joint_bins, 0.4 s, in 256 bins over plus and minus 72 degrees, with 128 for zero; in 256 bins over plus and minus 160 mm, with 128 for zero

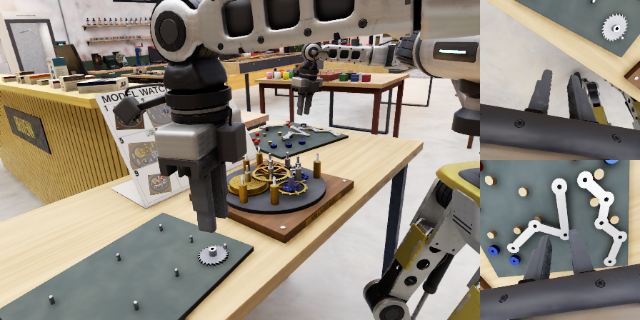R joints 114 113 -107 109 -97 90 -125, 276 -539 102, 13 -1 -99, -83 -55 -10, 24. L joints 109 37 -112 69 -72 86 5, 549 265 167, 0 0 -100, -40 -92 0, 22. Torso joints 423. Base. Camera 506 600 363, 1 -93 -36, -100 1 -7

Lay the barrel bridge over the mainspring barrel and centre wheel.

129 132 119 129 121 118 135 56 128 128 128 128 128 128 128 51 129 128 128 128
